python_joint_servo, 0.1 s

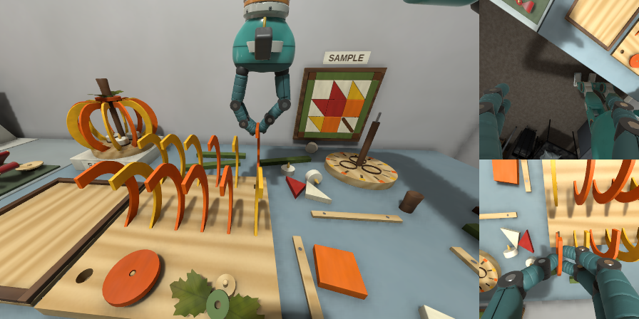R joints 77 61 -54 113 86 -98 6, 437 -194 151, 5 -3 -100, 50 87 0, 0, tips 0 -8 145, 12 10 146, -12 8 147. L joints 107 110 -70 124 -61 101 -49, 299 371 316, 0 0 -100, 0 -100 0, 126, tips 0 75 145, 12 -74 147, -12 -74 147. Torso joints 475. Base. Head -25 29. Camera 190 -39 235, 79 -37 -48, -43 -90 0
right.servo_j([1.347, 1.067, -0.950, 1.964, 1.494, -1.718, 0.106])
right.gripper.move(0.000)
right.move_thumb(0.000, -0.008, 0.145)
right.move_index(0.012, 0.010, 0.146)
right.move_middle(-0.012, 0.008, 0.147)
left.servo_j([1.865, 1.923, -1.228, 2.161, -1.064, 1.767, -0.856])
left.gripper.move(0.126)
left.move_thumb(0.000, 0.075, 0.145)
left.move_index(0.012, -0.074, 0.147)
left.move_middle(-0.012, -0.074, 0.147)
torso.move(0.475)
base.move(0.000, 0.000, 0.000)
head.move(-0.441, 0.499)

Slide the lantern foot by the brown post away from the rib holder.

right.servo_j([1.349, 1.071, -0.947, 1.966, 1.499, -1.721, 0.114])
right.move_thumb(0.000, 0.008, 0.137)
right.move_index(0.012, -0.001, 0.141)
right.move_middle(-0.012, -0.005, 0.141)
